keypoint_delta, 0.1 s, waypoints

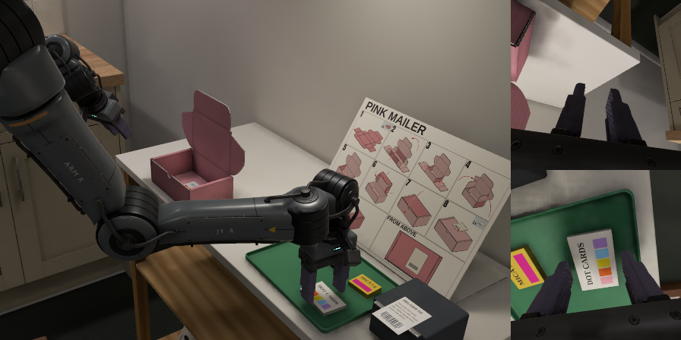R 149 695 873, 0 100 0, -87 0 -49, 62. L -332 609 1394, 32 79 52, -86 0 51, 28. Base. Camera 726, 1 46 89, 100 -3 0

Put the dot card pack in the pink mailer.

R500512500499500501500500499 L500500500501500500501499501 B500500500
